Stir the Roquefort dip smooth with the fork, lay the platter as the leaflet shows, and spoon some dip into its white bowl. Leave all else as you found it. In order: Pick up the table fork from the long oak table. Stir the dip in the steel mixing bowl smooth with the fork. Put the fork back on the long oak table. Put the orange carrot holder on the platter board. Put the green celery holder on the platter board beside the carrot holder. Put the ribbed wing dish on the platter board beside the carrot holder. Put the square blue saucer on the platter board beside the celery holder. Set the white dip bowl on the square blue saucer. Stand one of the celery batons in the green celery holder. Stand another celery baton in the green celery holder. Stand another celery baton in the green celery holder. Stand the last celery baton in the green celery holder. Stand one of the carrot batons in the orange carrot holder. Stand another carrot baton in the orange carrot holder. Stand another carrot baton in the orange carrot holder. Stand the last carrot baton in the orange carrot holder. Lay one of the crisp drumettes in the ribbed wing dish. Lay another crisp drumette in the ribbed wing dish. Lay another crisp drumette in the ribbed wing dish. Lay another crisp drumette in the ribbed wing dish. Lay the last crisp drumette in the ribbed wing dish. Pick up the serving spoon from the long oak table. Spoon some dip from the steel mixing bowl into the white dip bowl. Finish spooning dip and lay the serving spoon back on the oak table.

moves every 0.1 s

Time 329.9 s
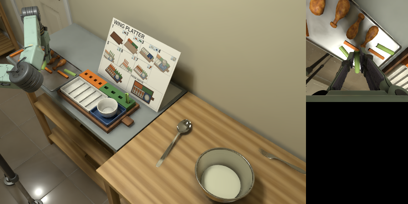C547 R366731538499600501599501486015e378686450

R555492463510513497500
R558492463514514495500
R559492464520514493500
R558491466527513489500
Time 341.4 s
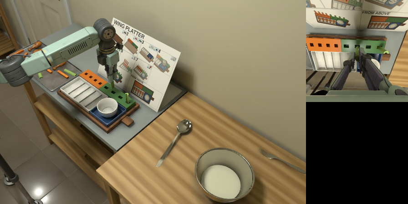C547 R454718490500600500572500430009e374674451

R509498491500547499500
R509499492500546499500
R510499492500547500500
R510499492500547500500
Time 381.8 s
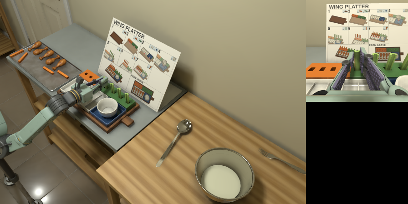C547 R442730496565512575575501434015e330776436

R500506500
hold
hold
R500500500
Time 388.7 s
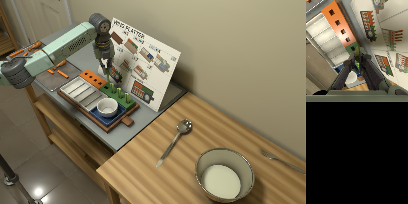C547 R448718503500600500596500527009e376677452

R510499511500547500500
R509499510500546500500
R509499510500547500500
R508499509500547500500
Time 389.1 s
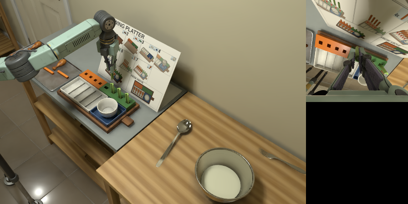C547 R452718507499600500591501459009e378675459

R506499506500548499500
R502499502500547499500
R498498498500546500500
R495499494500546500500
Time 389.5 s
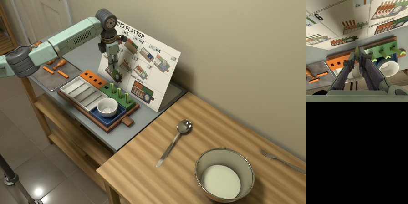C547 R453717508500600500544500410009e378673461

R492499490500547500500
R489498487500547500500e491496483
R487498486500543500500e493504480
R487499486500540500500e494506480
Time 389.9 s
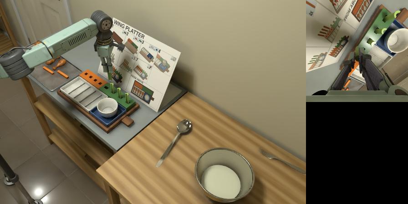C547 R448717503501600500478500403009e374671454

R490500489500532500500e496508484
R492500491500526500500e497506488
R494503493500520501500
R495506495500515501500
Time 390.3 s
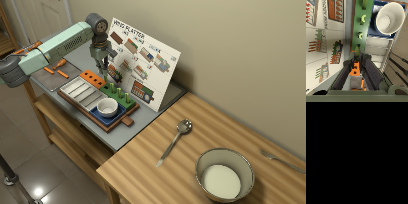C547 R445717499501600500441500419009e372674448

R497511497500508500500
R499513498500503500500
R500510499
R500505500
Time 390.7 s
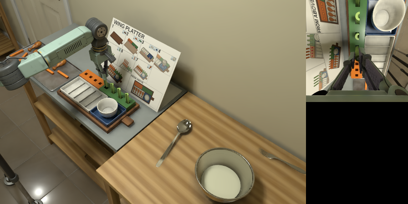C547 R444722498500600500435500424009e372675446

hold
hold
R500500500500501500500
hold
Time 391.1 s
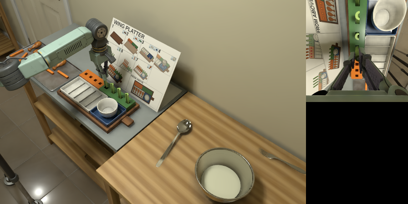C547 R444722498500600500434500425009e372675446

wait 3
R500501500
R500502500500501501500
R500503500
R500504500
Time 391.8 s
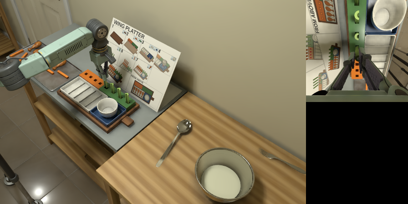C547 R444723498499600500433499425009e372675446

R499504500
R499504500
R500504500
R501505499
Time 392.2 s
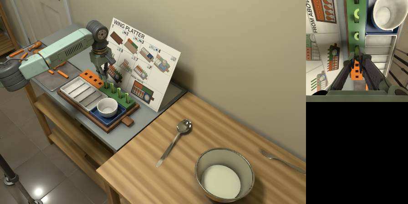C547 R444725498499600500433499425009e372676446

R500505500
R500506500
R500506500
R500506500
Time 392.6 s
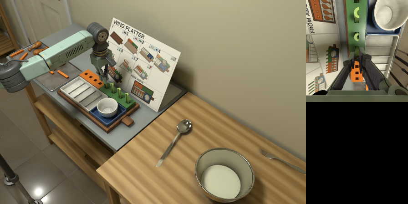C547 R444727498499600500433499425009e372677445

R500506500
R500505500
R500505500
R500504500
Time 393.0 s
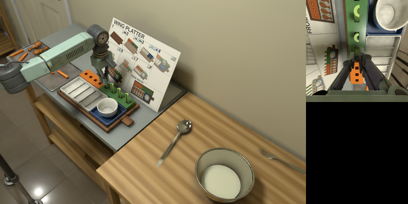C547 R444729498499600500433499425009e372678445

hold
hold
R500500500500500500515
hold
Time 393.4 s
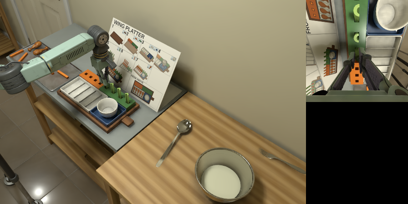C547 R444730498499600500433499425011e372678444

hold
hold
hold
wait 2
R500496500
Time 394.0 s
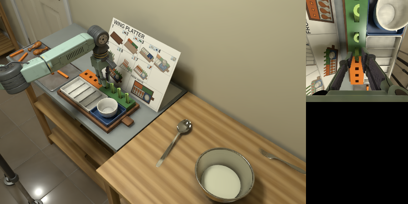C547 R444730498499600500433499425025e372678444

R500491500
R500485500
R500481500
R500483500
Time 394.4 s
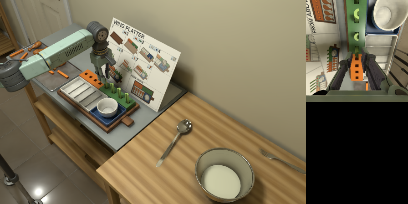C547 R444724498499600500433500425024e372676446

R500489500
R500494500
hold
hold
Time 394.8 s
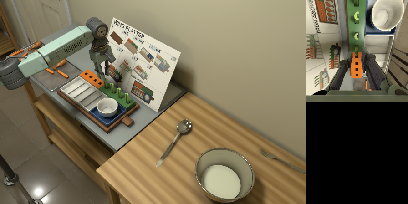C547 R444721498499600500433499425025e372674446

R496492502501500500496
R489488506
R473497514501500501500e496506489
R458512522502499503500e495515481
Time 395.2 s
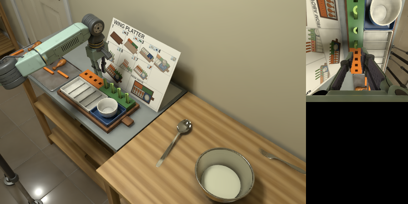C547 R438718501499600501433500425021e370674444

R450520527503498504500e493514480
R447521528503499504500
R446521528503499504500
R446521528504498504500
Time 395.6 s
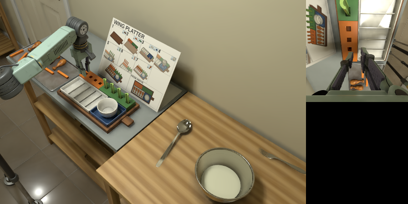C547 R416727512495600505435500424020e367678437

R448521528504498504500
R451520526503499504500
R459517522502499504500
R468513516502499503500
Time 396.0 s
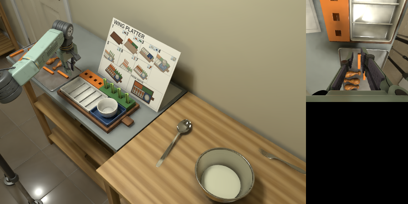C547 R396735523490599508437500423020e366680435

R478509512
R486505507501500502500
R492503505
R496502502501500501500e501506498
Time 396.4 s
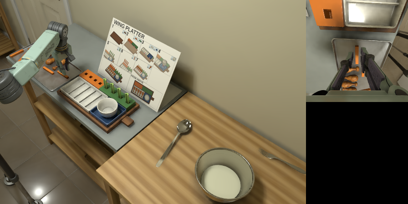C547 R389738526488599509437500422020e367681435

R498501501
hold
hold
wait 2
R500505500
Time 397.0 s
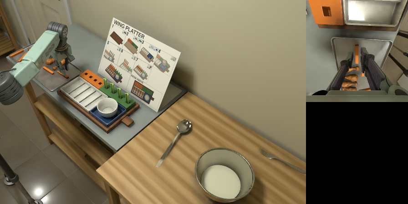C547 R388738527488599510437500422020e367682435

R500512500
R500519500
R500521500
R500518500
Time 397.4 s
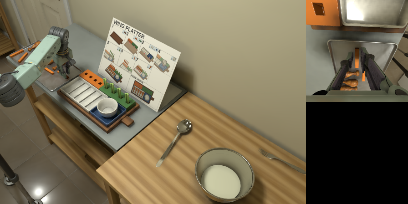C547 R388745527488599510437500422021e368685435

R500511501
R500505500
hold
hold
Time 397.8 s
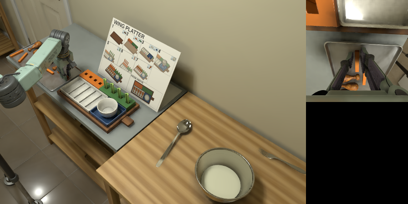C547 R388748527488599510437500422020e368686435

R500500500500500500487
hold
hold
hold
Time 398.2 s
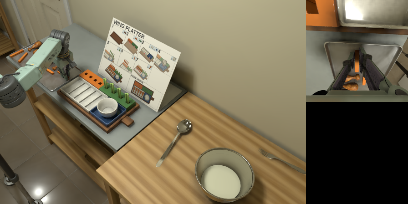C547 R388748527488599510437500422012e368686434

hold
hold
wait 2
Re501505499
Re504516499
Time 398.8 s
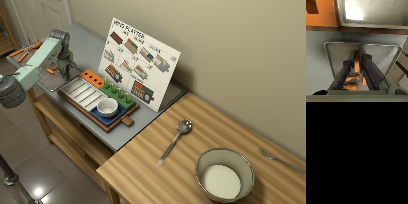C547 R388748527488599510437500422011e369687434

Re505522498
R500500500e505522499
R500492500e502505501
R501483499500499499500e498489501
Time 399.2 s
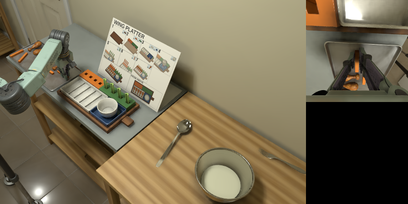C547 R388747527488599510437500422011e370694434

R507476494499492498500
R515474488498482497500
R526474481497472495500
R533477476496464493500
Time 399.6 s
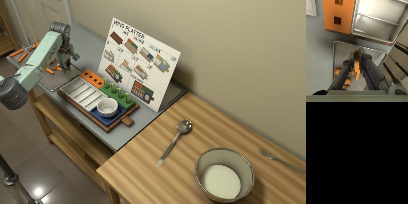C547 R395736522491599505458501409011e369689435

R537478474496461487500e492488495
R538478474497462480500e482483486
R535479477500466473500e474493474
R532482483504470467500e471516465
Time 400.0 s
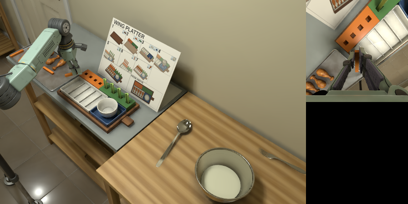C547 R410727511516599503512501401011e363685429

R529486487508474463500e467540459
R526486490513477462500e460557457
R524485492517479463500
R523485492519480465500
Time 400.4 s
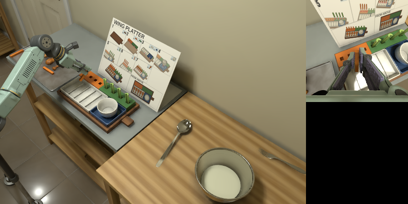C547 R422720507558575532547501412011e348706412

R520486493519482469500e458587487
R517488494518484474500e470594506
R514490495517486479500e484591524
R513493495516488482500e490583533
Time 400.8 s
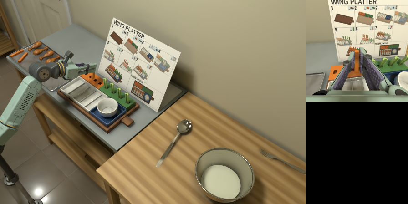C547 R430715504568537563568500427011e335744413

R510501496513491486500e490560530
R507514497510494491500e487546527
R504521498506496495500e487538525
R502519500e491524517
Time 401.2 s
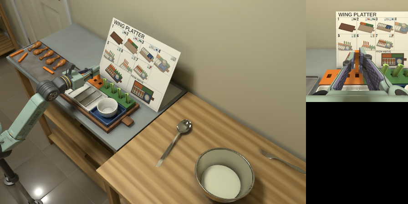C547 R433719503565516574575500434011e330766425

R501514500e495513509
R500508500500500500500e498509507
R500504500e499507506
Re500503503
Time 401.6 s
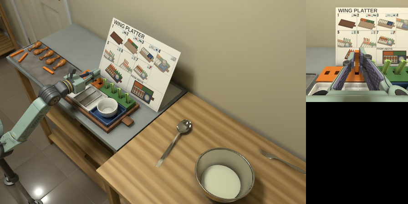C547 R433723503565516574575500434011e329770429

hold
hold
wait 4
Re501503504
Re503509510
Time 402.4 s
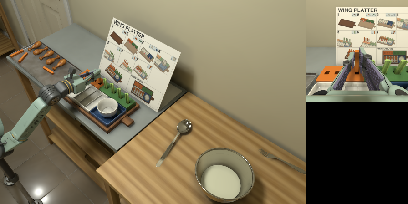C547 R433723503565516574575500434011e329771430

Re505512515
Re505512516
R500501500
R501503499500500499500
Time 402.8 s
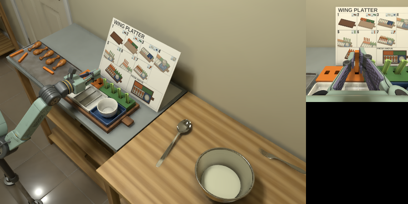C547 R433724503565516574575500434011e330775435

R500504499
R500504500
R500503500e500506507
R500503500e501507510
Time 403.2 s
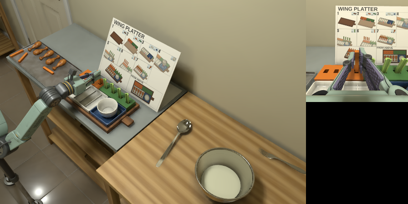C547 R433725502565515575575500434011e330777437

R500505500e500507509
R500506501e498506507
R500506500e498506507
R500505500e498505507
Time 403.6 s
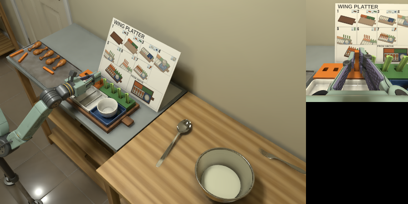C547 R433728502565515575575500434011e329780440

R500506500
R500506500
R500506500
R500505500
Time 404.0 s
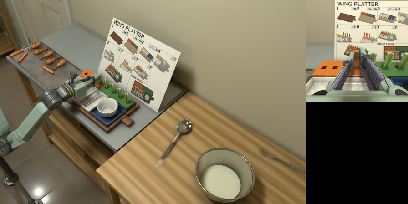C547 R433730503565515575575500434011e328781443

R500505500
hold
hold
hold
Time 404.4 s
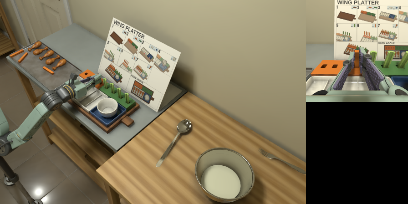C547 R433731502565515574575500434011e327782443

R500500500500500500510
R500501500500500500509
hold
R500500500
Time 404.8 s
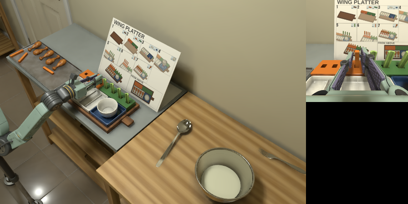C547 R433731502565515574575499434021e327782444

hold
hold
R499498499
R497494497e502500501
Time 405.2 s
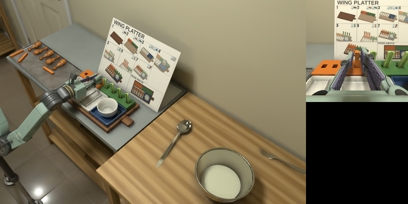C547 R433731502565515574575500434020e327782443

R495488494e503499499
R493484492
R493484492
R494488493e503497497
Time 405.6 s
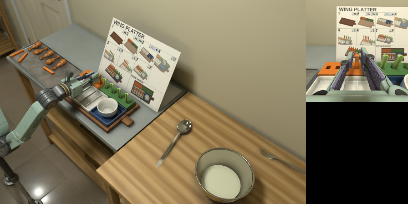C547 R430725499565515574575499434020e329780441

R497494496e503500502
R499498499
hold
hold
hold
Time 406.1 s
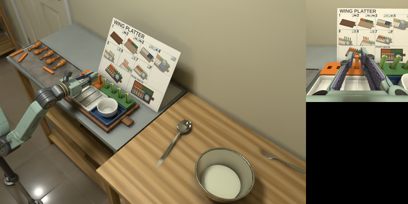C547 R430724498565515574575499434020e329780442

R496501503498497502500
R491502506496494504500
R482503511491489506500
R472506516486483509500
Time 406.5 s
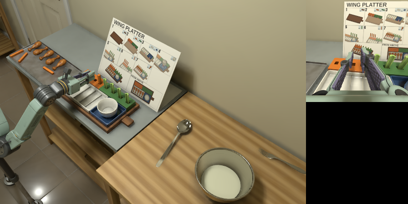C547 R424725502554527580583499444020e331777438

R462508522479476511500
R454510526474472512500
R448511529469469510500
R448511529468468507500
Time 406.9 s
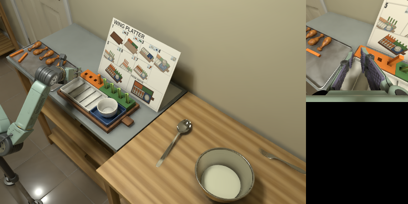C547 R404729513516564576598497482020e344758427

R447511529467467504500
R446511529466466501500
R448510527467467496500
R450510527468467492500e549439531
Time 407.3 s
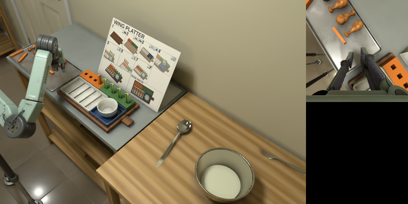C547 R382734524490593536595498532020e364733430

R454509526472470490500e540425530
R459508523476474489500
R466506518481478489500e520423533
R472505516485481489500e510423530
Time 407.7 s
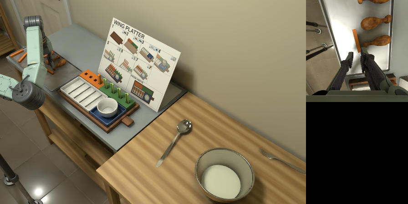C547 R365737533500600500577500564020e379702445

R479503511490486491500e502438526
R484503509493490494500e503465524
R490502507496493496500e503482519
R493501505497495497500
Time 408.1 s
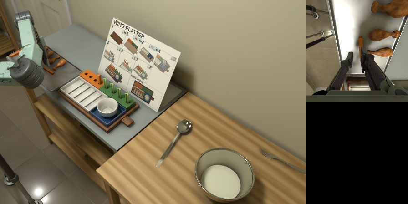C547 R359738537510599491566500575020e380683456

R496500503
R498500502500499499500
R500500500500499500500
R500500500
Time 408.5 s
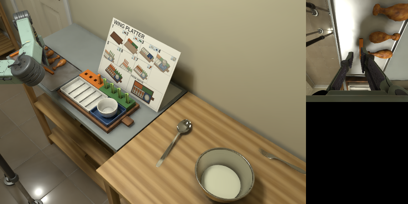C547 R358738537512599490565500576020e381682459

hold
hold
hold
R496499504500504500500
R491499509500509500500
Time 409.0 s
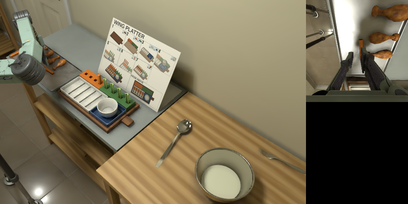C547 R357738539511599489568500573020e381681459

R482498518500516500500
R474496526500523500500
R465495536500532500500e506484556
R458494543500538500500e509497566
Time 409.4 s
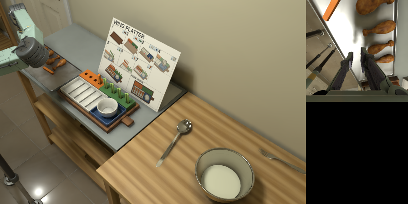C547 R344736551507599486591500542020e382674477

R458495543500538500500e504500564
R459495541501538500500e499501559
R465495534501532500500e497502547
R472496528501526501500e497506537
